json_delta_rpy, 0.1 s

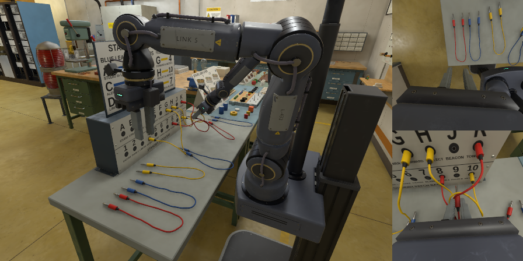R 496 -181 116, 67 -1 -74, 0 -100 1, 12. L 341 420 312, 0 1 -100, -15 -99 -1, 26. Base. Camera 19 797 544, 39 -81 -43, -90 -44 1

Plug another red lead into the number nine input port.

{"right": {"position": {"x": 9.4, "y": -0.3, "z": -7.5}, "grip": 0.00}}
